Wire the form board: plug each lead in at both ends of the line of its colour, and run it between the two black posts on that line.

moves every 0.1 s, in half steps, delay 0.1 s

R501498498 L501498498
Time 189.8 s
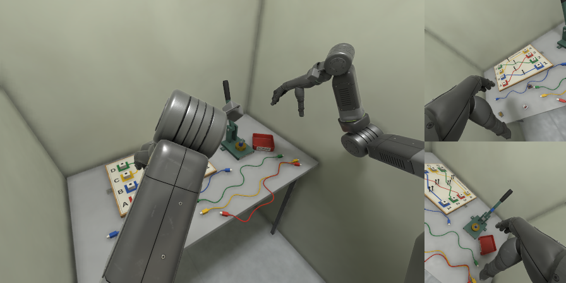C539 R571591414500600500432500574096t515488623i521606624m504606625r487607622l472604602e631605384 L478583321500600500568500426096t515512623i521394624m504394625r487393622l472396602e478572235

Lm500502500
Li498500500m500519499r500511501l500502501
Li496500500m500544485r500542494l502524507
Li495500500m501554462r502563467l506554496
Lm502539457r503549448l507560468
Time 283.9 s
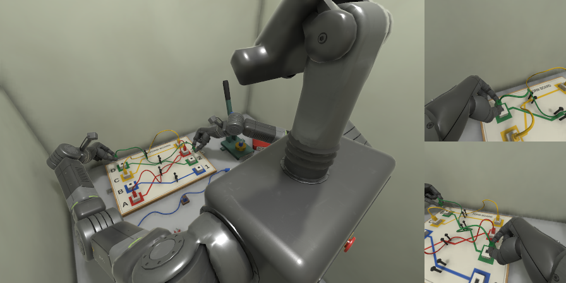C539 R482648420444575465447500585002t516534624i516558626m507544566r490542559l479541554e598627400 L397648405553577534552502415001t515465624i516441625m506456566r490458558l479459553e434621309

R493508492489494521500 L510506503512496481500
R494506495492496516500 L508506502508496484500
R494504495495498511500 L508504502505496489500
R492504494496500507500 L508504502503498495500
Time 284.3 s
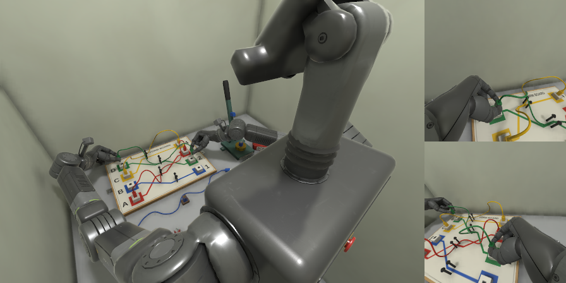C539 R480649418436565458445499583002t516534624i516558625m507544566r490542559l479541554e600629398 L399650406561568541555501416001t515465624i516441625m506456566r490458558l479459553e435623309

R496500496498500504500
R499498497 L503498499
hold
hold
R502506496501500507500 L499504497503500499500
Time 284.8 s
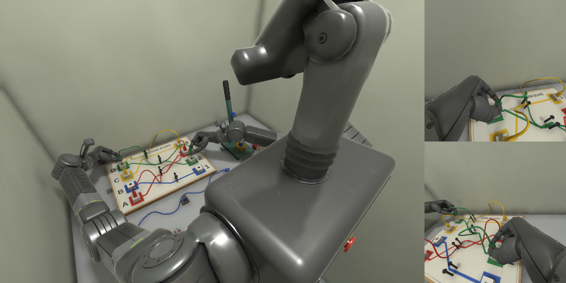C539 R479649418435564458445499583002t516534624i516558625m507544566r490542559l479541554e600629398 L399650406561568541555501417001t515465624i516441625m506456566r490458558l479459553e436623309

R502512496500500513500 L499510497
R501514498500500509500 L501512498
R500510500 L501510498
R499508497 L501508498
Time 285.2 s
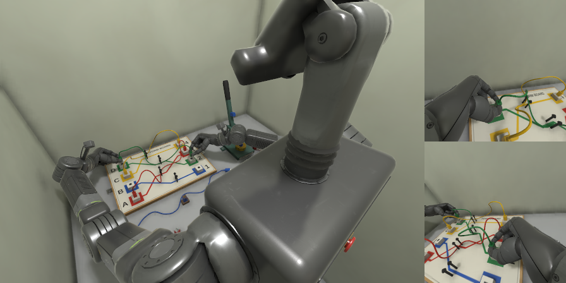C539 R479652418432560458445496583002t516534624i516558625m507544566r490542559l479541554e601631396 L399652406561567542555502417001t515465624i516441625m506456566r490458558l479459553e436623309

R502508496 L501506498
R501506498 L501506498
R501506498503500499500 L501506498499500502500
R499504497508500488500 L503504499493500510500t500493498i501507498
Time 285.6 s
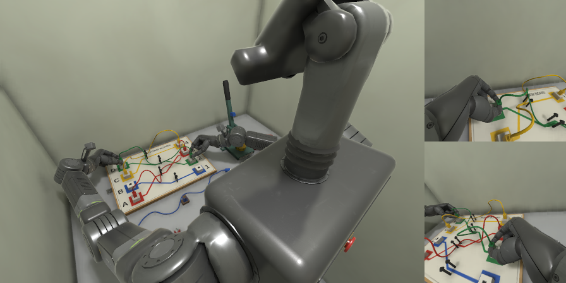C539 R479653418432560458445495583002t516534624i516558625m507544566r490542559l479541554e601631395 L399654406561567542555502417001t516465624i516441625m506456566r490458558l479459553e436623310

R497500496513500478500t500506498 L503502499487500518500t500492498i501508498m500500499
R496498496518502473500t500508498i501493498m500500499r500500499l500500499 L503500499484500523500t500491498i501510497r500500499l500500499
R496498496519502471500t500509498i501492498m500500498r500500498l500501498 L503500499483500525500t500490497i502511496m500499498r500499498
R497500496519502471500t500510497i501491497m500500497 L504500500483500525500t500489497i502512496m500499498l500499499
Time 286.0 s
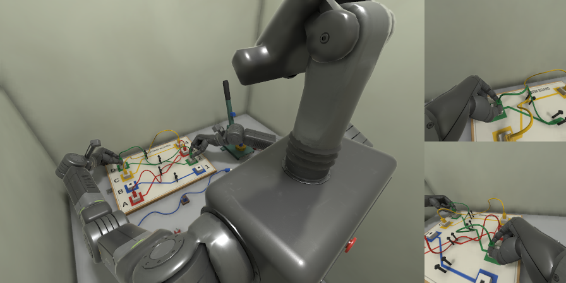C539 R478654417443575467444495583002t517535624i516558625m507544566r490542558l478541553e596631397 L399654406550580534555502416001t516465624i516442625m506456565r490458557l478459552e436624309

R497500496519502471500t499511496i501489496m500501498r499501498 L504502500483500525500t500487496i502513496l500499499
R498500495517502471500t499512496i501488496l500500499 L504502500483500525500
R497500496518502469500i502488496m500500499 L503502499480500526500
R497500496520502470500e459488520 L503502499480500526500i502513495
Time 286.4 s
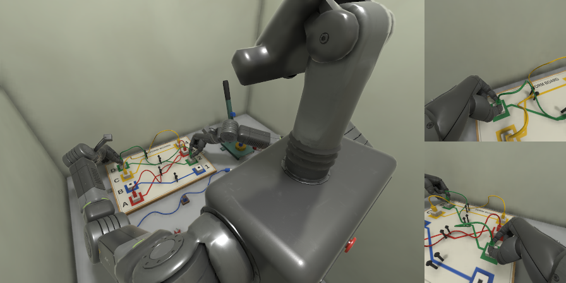C539 R478654417458587477445495583001t517535624i516558625m507545564r490543556l478542551e588630400 L399654406536590526555502416001t517464624i516441626m506455563r490457556l478458551e436624309

R497500496519502471500 L503502499483500525500
R499500497519502471500 L504502497483498525500
R499502497519502471500 L505504498483498525500
R499502497520502470500 L503504499483500525500
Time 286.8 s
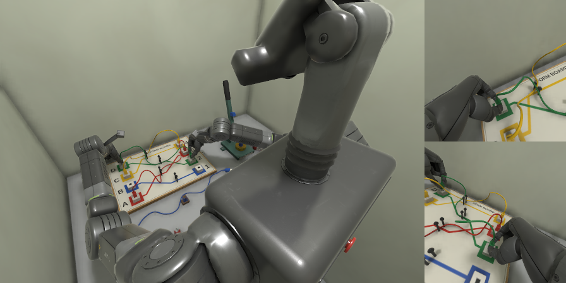C539 R478653417476597490445495583001t517535624i516558625m507545563r489543556l478542551e579628403 L400654407519597514555502417001t517464624i516442625m506455563r490457556l478458551e437623310

R499504497518504473500 L502504496484498523500t498488496
R504506496513516488500 L501508494496486513500
R511508496506526505500 L499512488507474504500
R511510496505528507500 L500512487508470502500
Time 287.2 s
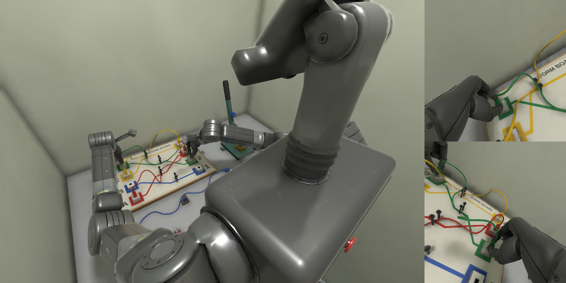C539 R478653417487599501450492587001t517536624i516558625m507545563r489543556l478542551e573629402 L400654407506599510560504420001t517464624i516442625m506455563r490457556l478458551e438625310

R506510496505522498500 L498512490503478504500
R502510501501496489500 L497512496491504504500
R498510504496470485500 L496512500483530503500
R499512506494458486500e519472525 L494514499484542501500
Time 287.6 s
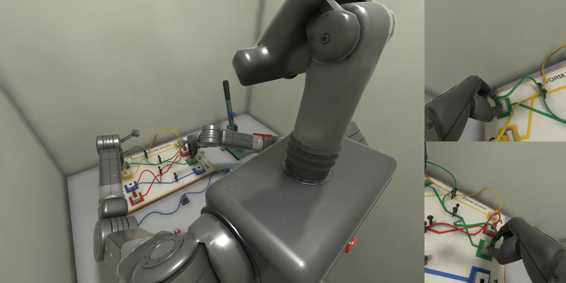C539 R478654417488599503450492586001t517536624i516558625m507545563r489543556l478542551e572629403 L400654407504600509560505420001t517464624i516442625m506455563r490457556l478458551e438624311

R502512505495456488500 L495514497488544501500
R505510503499466497500t498511497 L492512494496536498500
R506512501502480505500 L492512489504520497500
R507512499504512504500 L495514488506488501500t496488496m500500499
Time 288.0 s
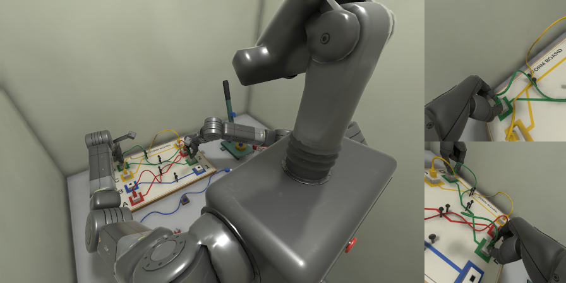C539 R478654417490600499431494572001t518536624i516558625m507545563r489543556l478542551e577625406 L400654407507600505539502408001t517464624i516442625m506455563r490457556l478458551e436621311

R508512497504536500500 L498514490504462504500
R506510496504532497500 L498514490500468504500
hold
hold
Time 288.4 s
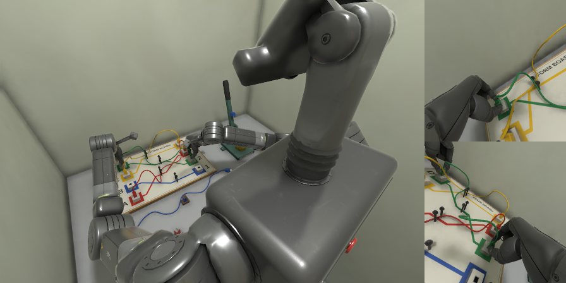C539 R478654417488599504445491583001t517536624i516558625m507545563r489543556l478542551e574628403 L400654407503599510554507416001t516464624i516442625m507455562r490457556l478458551e438625310

hold
R506516501500500504500t499519493i504479492m500500501 L493520487511500492500t500479492i504520492m500500501
R509522500499500511500t501529487i506470485 L490526484521500484500t501470486i506530485
R508526497503500508500t500529486i501470484 L493530483519498489500t501469486e499526462
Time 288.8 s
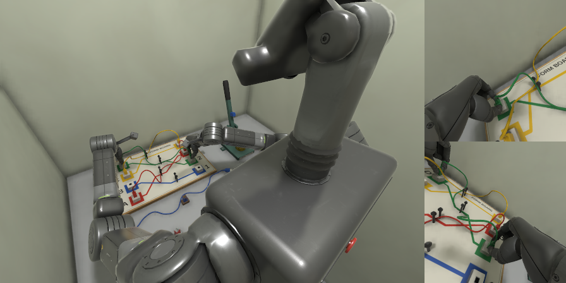C539 R479654417483599504445488583000t520536624i524557626m507545564r489543556l478542551e577629403 L400655406509598519555511417000t517463624i520442625m507455563r490457556l478458551e438627306

R504530496506500505500m500500499 L497532487512498499500t500470486i502531484e503524468
R508532497506502505500t502528487i504469484 L499536488508500502500
R510536498506502505500t503528487 L497540487508500502500t503470486m500500499
R507538495511502501500 L501542489504498509500
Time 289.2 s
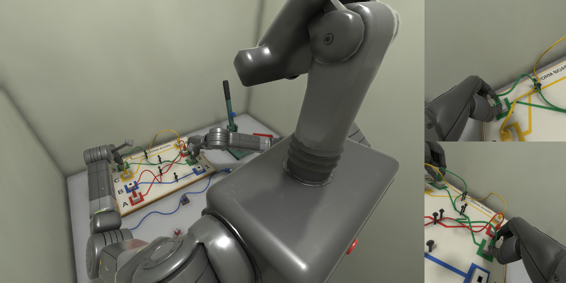C539 R478655416476597509447479582000t516537623i516558625m507545563r489543556l478542551e580631400 L400655405509595530555520419000t516463624i517441625m507455563r490457556l478458551e438631301

R505540494513502493500 L503544490498498513500
R503540499499500488500 L500544496488498501500
R503538508482500487500 L494542499479500487500
R502530510479500485500 L493534501478502487500
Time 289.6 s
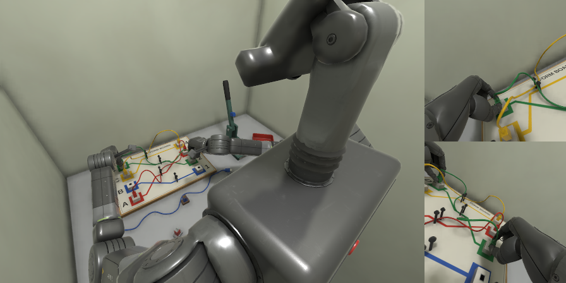C539 R479656416477597511446478582000t516540622i516560626m507545563r489543556l478542551e579632400 L400655405506595530555522419000t517461623i517440626m507455562r490457556l478458551e439631301

R502516510484500487500 L492524498482500491500
R502502505491500491500 L493512496487500494500
R502494505495500493500e495486511 L493502496489500495500
R503494504 L493500496
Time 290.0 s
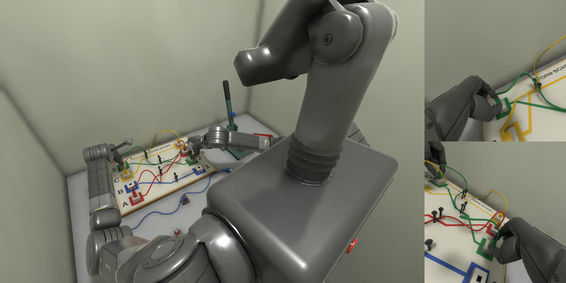C539 R478655416482598503445487582000t516538623i516559626m507545563r489543556l478542551e578630402 L400655406512597522555512417000t517462624i517441626m507455562r490457556l478458551e437628305

hold
Rt503528486i506470484
R504496500501502498500
hold
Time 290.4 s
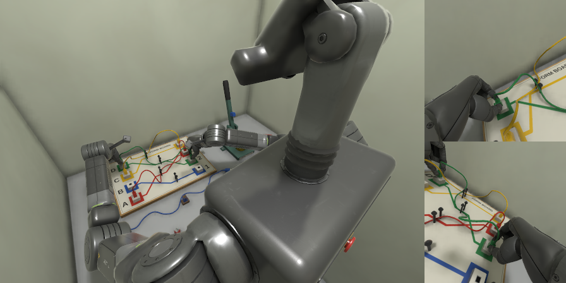C539 R478655417483599503445488583000t516538623i516559626m507545563r489543556l478542551e577629402 L400655406512597521555511417000t517462624i517441626m507455562r490457556l478458551e437627305

hold
L499504497492500507500t502474488i504529486r499500499
L501504498486500511500t501480492i503522491
L502504501480498512500t500485494i502518493
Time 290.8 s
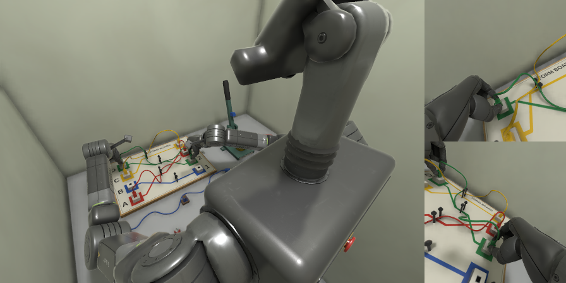C539 R478655417483599503445488583000t516538623i516559626m507545563r489543556l478542551e577629402 L400655406508599515555508417000t517462624i518441626m507455562r490457556l478458551e437626306

L504506502483498512500t500488496i501515495
L504506497491500509500t499490497i500512496
R504494502 L501506494499500506500t500492498i501510497
L499506493503500504500t500493498i501509497
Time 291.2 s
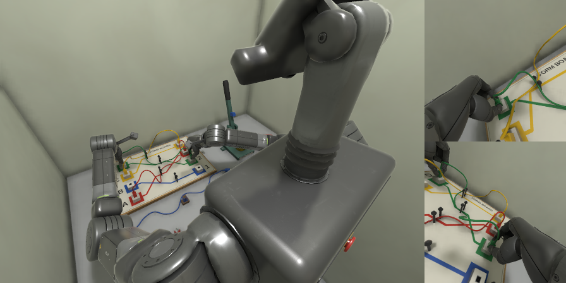C539 R478655417483599503445489583000t516538623i516559626m507545563r489543556l478542551e577629402 L400655407502599511554508416001t516464624i516441626m507455562r489457556l478458551e437625308

L499506493t500493498i501508498m500500501
Lt500494498i501507498r500500501
Lm500501502l501501501
L498506495498496499500t500493498i501509497r500501502
L497510492500486496500t500489496i501513495m500500501r500500501
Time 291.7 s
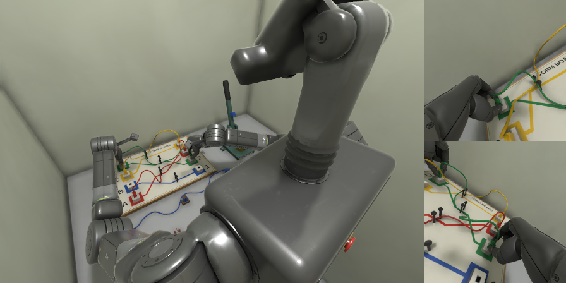C539 R478655417483599503445489583000t516538623i516559626m507545563r489543556l478542551e577629402 L400655406502599512554509417001t516464624i516440626m507456564r490457557l478459552e437626308

L497512492501474489500t500488496i501514495m500499500r500500499
L500512491501472494500t501487496m500499499l500499499
L502512492499478502500t501488496i502513496
L500512496492504503500
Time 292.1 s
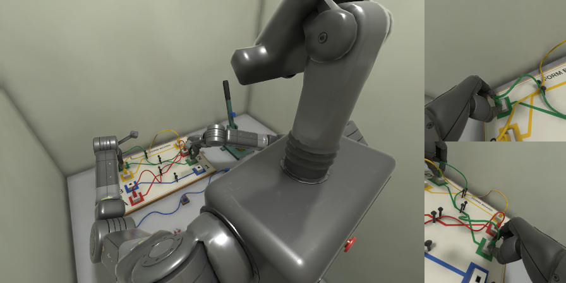C539 R478655417483599503445489583000t516538623i516559626m507545563r489543556l478542551e577629402 L400655406503599514568508428000t515463624i516441625m507455563r490458556l478458551e440627308

L498514499484530501500
L498514499484544501500
L498514499487544500500
L498514495496536498500
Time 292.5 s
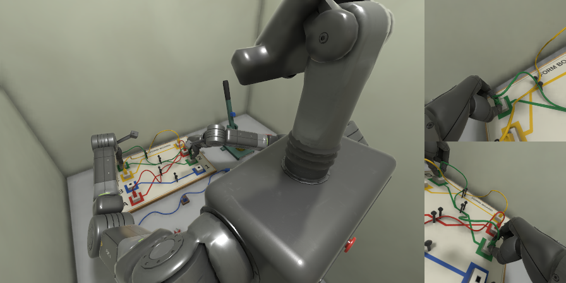C539 R478655417483599503445488583000t516538623i516559626m507545563r489543556l478542551e577629402 L400655407505600504546502411000t517463624i516441625m507455563r490458556l478458551e436621311

Rt503529486i505470485 L500514491505520498500
L501514489506488501500
L503516490503464504500
L504514491501470503500
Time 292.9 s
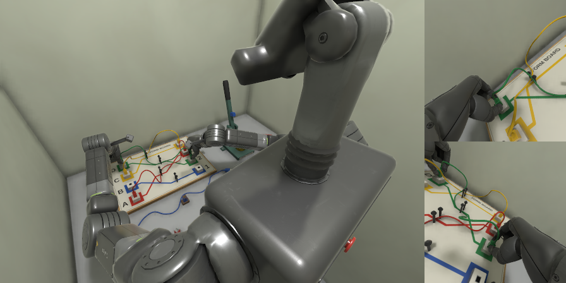C539 R479655417483599503445489583000t516538623i517559626m507545563r489543556l478542551e577629402 L400655407505600509547506412000t517463623i516440626m507455563r490458556l478458551e437624309

L502514492
hold
hold
L497520487509500491500t501481493i504522491
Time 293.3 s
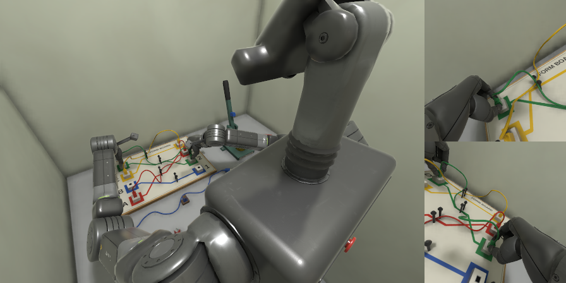C539 R479655417483599503445489583000t516538623i517559626m507545563r489543556l478542551e577629402 L400655407503599510554507416000t516462623i516440626m507455563r490458556l478458551e437625309

L495526484519500485500t503471487i506531485
L497532483516500490500t503471486i506532484
L501536485507498499500r500499500
R504496502 L504540487504498504500
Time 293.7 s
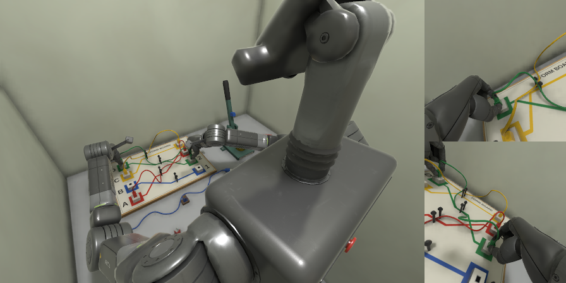C539 R479655417483599503445488583000t516538623i517559626m507545563r489543556l478542551e577629402 L400656405508597524555515418000t517461623i516440626m507455563r490457556l478458551e438629303

L506546487506500505500
L507542486510500507500
L508544484511498510500
L508544484509498509500
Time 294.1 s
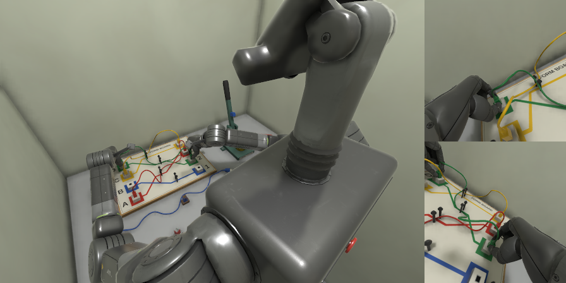C539 R479655417483599503445488583000t517538623i517559626m507545563r489543556l478542551e577629402 L400657405501594534554528421000t517457621i516437626m507455563r490457556l478458551e441635298

L506542487505498503500
L500540491496500487500t502479490i506538482m500500499r500500499
L495540493487504478500
L499540497479502492500
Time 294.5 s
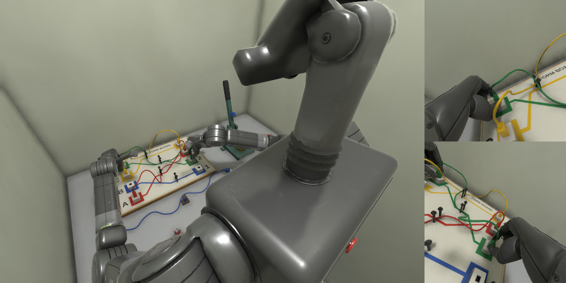C539 R479655417483599503445488583000t517538623i517559626m507545563r489543556l478542551e577629402 L400658404504592538555530422000t517455621i516435627m507455563r490457556l478458551e440635297

L505542498475498510500
L508542497477496515500
L508542497482498509500
L502544496484500492500
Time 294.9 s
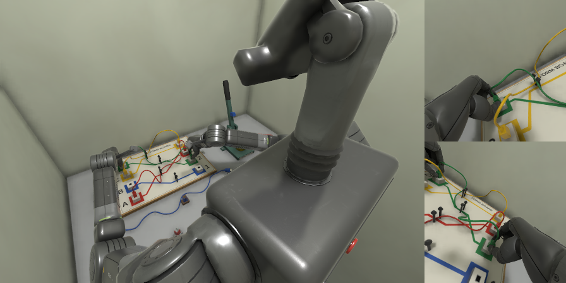C539 R479655416483599503445488583000t517538623i517560626m507545563r489543556l478542551e577629402 L401657405498596529553526420000t517456621i516436626m507455562r490457556l478458551e440634299

L495544497483502476500
L494542499479502474500
L496538500476500481500
L497532496484500492500
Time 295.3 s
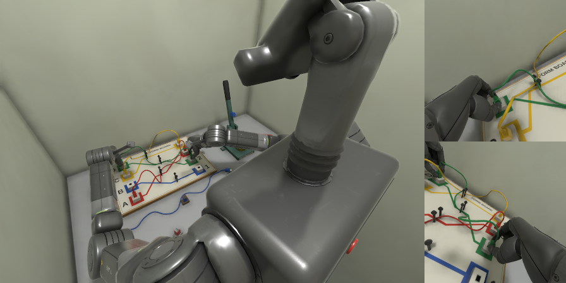C539 R479655416483599503445488583000t517538623i517560626m507545563r489543556l478542551e577629402 L400657405510597522555513417000t517459622i516439626m507455562r490457556l478458551e438628305

L501524494496500498500t502473487i506533484
Rt504529485 L502510492500498500500
L498498495
L498496495
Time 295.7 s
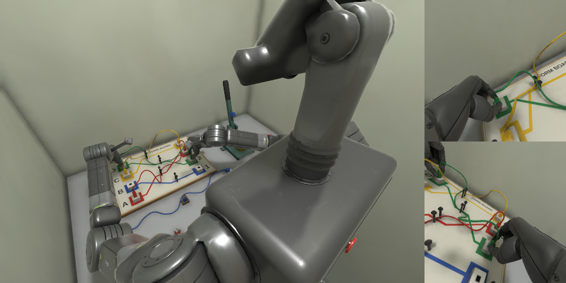C539 R479655417483599503445489583000t517538623i517559626m507545563r489543556l478542551e577629402 L400656406511597520555511417000t517461623i516440626m507455562r490457556l478458551e437628305

L500496496497500501500
hold
hold
R504498502t501515494i501484494 L498498495t501485495i503518494
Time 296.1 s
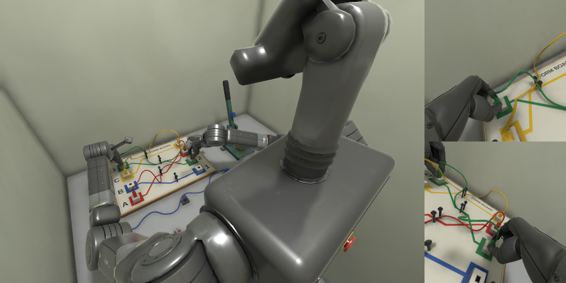C539 R479655417483599503445488583000t517538623i517559626m507545563r489543556l478542551e578629403 L400656406511598519555510417000t517461623i516439626m507455562r490457556l478458551e437628305

Rt500499500i500499500 L498500495t500501500i500501500
R504500502i500501500 Li500499500
Rt501499500i501501500 Lt499501499i499499499
Rt500499500i500502500 L500502496t500502499i500499499
Rt500498500i500502500 Lt500503500i500499500
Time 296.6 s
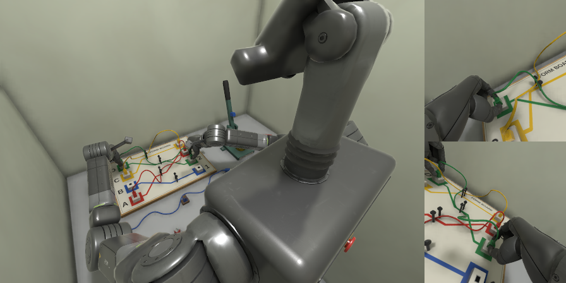C539 R479656417484599503445488583003t518535624i517562626m507545563r489543556l478542551e578629402 L400657405511598519555510417002t517463623i516436626m507455562r490457556l478458551e437628305

Rt498491500i499508499m500499504r500498503l501498502 Lt499510501i499493500m500501504r500502504l501502502
R502496501t498489500i499506499m500498507r500498504l501497503 L497496496t499510501i499493499m500502507r500501504l500501503
R511484505t498492501m499499509r500498507l501499505 L491484491t499508501i499496499m500501508r500502507l501502506
R521470511501500498500t499497501i499501500l500500503 L480468486i500501500m500500506l500501504
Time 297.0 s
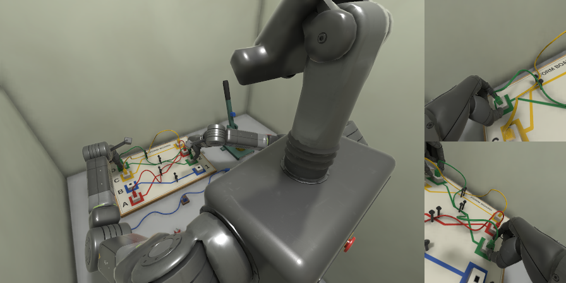C539 R480654418484599503445488583016t516525624i516569625m506543571r490540562l479539555e578628403 L398655404511598519555510417016t515474624i515430625m507457570r490459562l479460556e437627304

R525452513503500490500m500500502r500500504l500500502 L477450484497500501500i500502500m500500502r500500503l500500502
R523436512505502482500t499503500i499498500m500501503r500500503l500500504 L477436484493500501500t500498500i500501500m499500504r500500503l500500503
R512422504506502474500t500506499i500496499m500501502l501500503 L486422488490502502500t500497500i500502500m499500503e470456514
R502416492509502469500t501515496i502487496m500501500r500500499l501500500 L496412494487502503500t501487497i502512497m500499500r500501500l501500501e471450521
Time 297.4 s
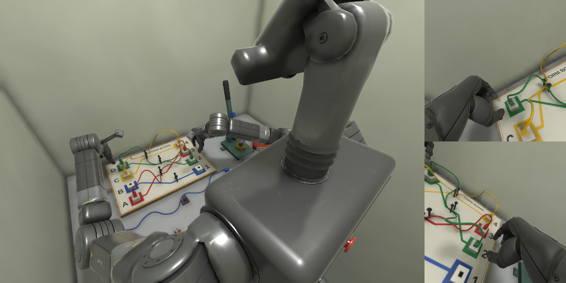C539 R485642420496600506445492583013t515527624i515567625m506543574r490540566l478539559e574622408 L394643401510598515555507417014t515473624i515431625m506457574r490459565l478461559e432621305

R491424482509502469500t500503500i500498500m500500501r500500501l501500501 L511420501487500503500t499500500i500501500m500500501r500500501l501500501e484454528
R486436475507502472500t501509498i501491498m500500499r500500499l500500499 L519432507489500504500t500490498i501509498m500500499r500500499l500500499
R483454471505502476500t500493502i499505502m500500501r500500501l500500501e429458507 L522450509492502503500t499506501i499496501m500500501r500500501l500501501
R485472472505500482500e449458508 L521468506493502501500t500496499i500504499m500500499r500500499l500501500
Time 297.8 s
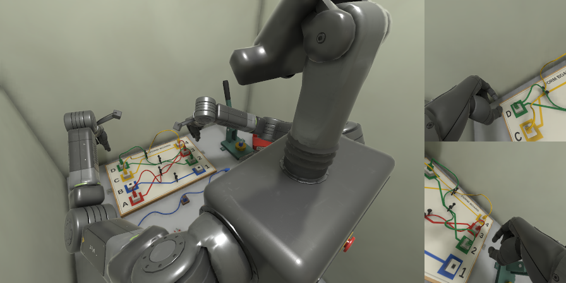C539 R483628416517598512445499584001t516535623i516559624m506544573r490540565l478539559e557612411 L397628402508599507554502416003t515466623i516439624m506457573r490460565l479461559e429613311

R490484484503500490500t499492502e474472507 L513484504496500500500t500507501i499495501m500500501r500500501l500500501
L506492501
Lt500505501i499496501
hold
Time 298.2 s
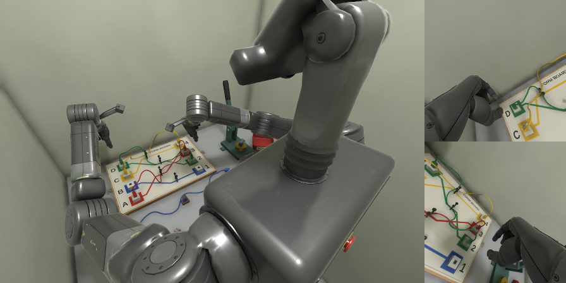C539 R481626414521597513445501584012t515527625i515565625m506544574r490540566l478539559e554609412 L398626403508600505554500416012t515472624i515434625m506457574r490460566l478461560e429611312

hold
B493495496
B481487491
L510494498 B468479485
B459473480
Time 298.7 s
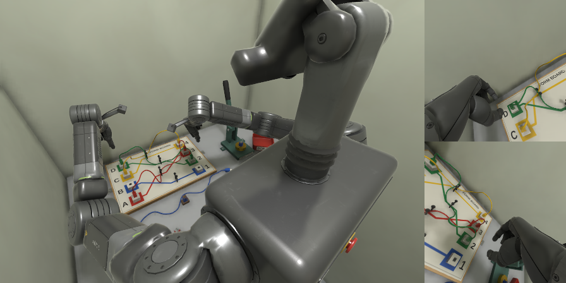C539 R491627413522597512448501585012t515527625i515565625m506544574r490540566l478539559e565609409 L408627404509600504552499415012t515472624i515434625m506457574r490460566l478461560e438611312

B453470477
B453470477
B459473480
B468479484
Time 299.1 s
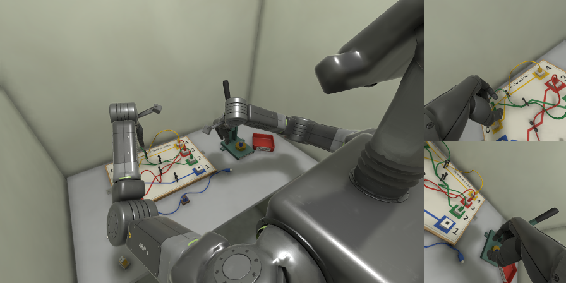C539 R524626408521597511453500588012t515527625i515565625m506544574r490540566l478539559e594609399 L440626404508600504546500411012t515472624i515434625m506457574r490460566l478461560e462611311

B480487490
B493495496
hold
hold
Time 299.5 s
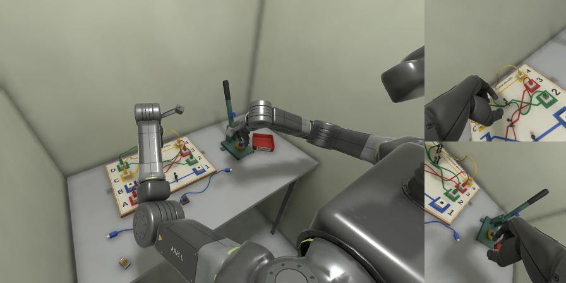C539 R532626406522597511455500589012t515527625i515565625m506544574r490540566l478539559e602609396 L448626404508600504544500410012t515472624i515434625m506457574r490460566l478461560e468611311

hold
hold
hold
hold
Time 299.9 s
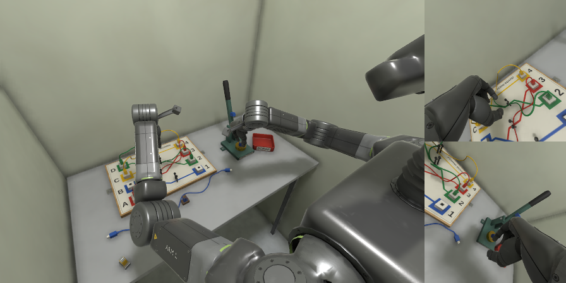C539 R531626407522597511455501589012t515527625i515565625m506544574r490540566l478539559e602609396 L447626405508600504544500410012t515472624i515434625m506457574r490460566l478461560e468611311

hold
hold
hold
hold
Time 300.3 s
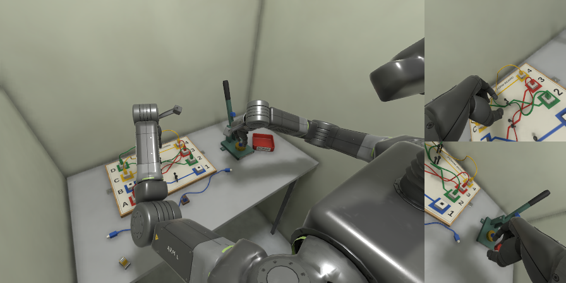C539 R531627407522597510455501589012t515527625i515565625m506544574r490540566l478539559e602609396 L447627405508600504545500410012t515472624i515434625m506457574r490460566l478461560e468611311

Le515510510
Le531518520
Le538520525
Le538516525
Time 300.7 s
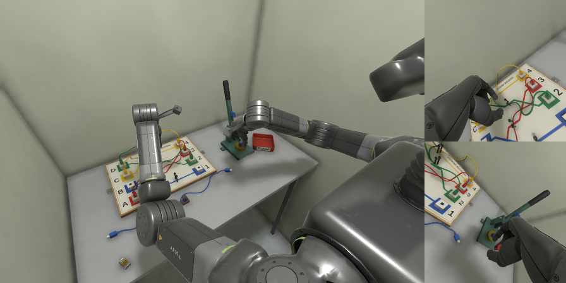C539 R531626407522597510455501589012t515527625i515565625m506544574r490540566l478539559e602609396 L447626405508600504544500410012t515472624i515434625m506457574r490460566l478461560e473614314

Le537512522
hold
hold
hold
